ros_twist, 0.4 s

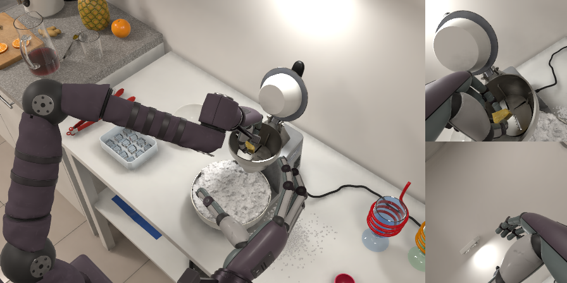R 336 -181 606, 59 81 1, 77 -57 29, 114, tips 15 -24 137, 21 109 141, 4 109 141, -13 110 136, -28 111 118. L 656 54 229, 3 0 -100, -99 -11 -3, 4, tips 15 -28 139, 15 -58 141, 7 -35 69, -9 -34 60, -22 -33 55. Camera 6 -438 1175, 47 46 -75, 68 -73 -1

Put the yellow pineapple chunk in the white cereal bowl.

right_twist: {linear: {x: -0.002, y: 0.000, z: 0.000}, angular: {x: 0.00, y: 0.00, z: 0.00}}
right_gripper: {position: 0.114}
right_thumb: {thumb_x: 0.000, thumb_y: 0.000, thumb_z: 0.000}
right_index: {index_x: 0.000, index_y: 0.000, index_z: 0.000}
right_middle: {middle_x: 0.000, middle_y: 0.000, middle_z: 0.000}
right_ring: {ring_x: 0.000, ring_y: 0.000, ring_z: 0.000}
right_little: {little_x: 0.000, little_y: 0.000, little_z: 0.000}
left_twist: {linear: {x: 0.020, y: 0.134, z: 0.073}, angular: {x: 0.12, y: -0.46, z: 0.37}}
left_gripper: {position: 0.000}
left_thumb: {thumb_x: 0.001, thumb_y: -0.004, thumb_z: -0.002}
left_index: {index_x: -0.001, index_y: 0.003, index_z: -0.002}
left_middle: {middle_x: 0.000, middle_y: -0.006, middle_z: -0.005}
left_ring: {ring_x: 0.000, ring_y: -0.006, ring_z: -0.006}
left_little: {little_x: -0.002, little_y: -0.007, little_z: -0.006}
